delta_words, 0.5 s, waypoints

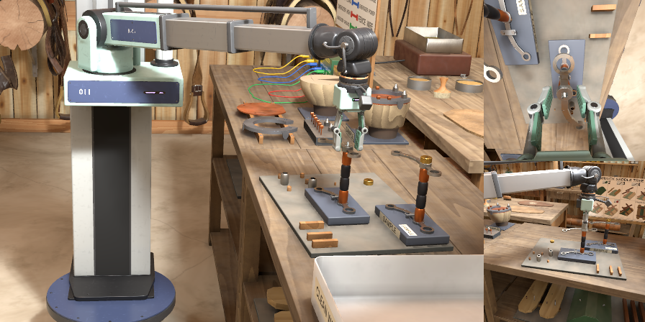R 264 530 1750, 0 100 0, -98 0 -22, 40. Camera 713, 1 32 95, 100 -4 0

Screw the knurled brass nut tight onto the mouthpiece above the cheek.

R right 37 up 2 away 82 ccw 36
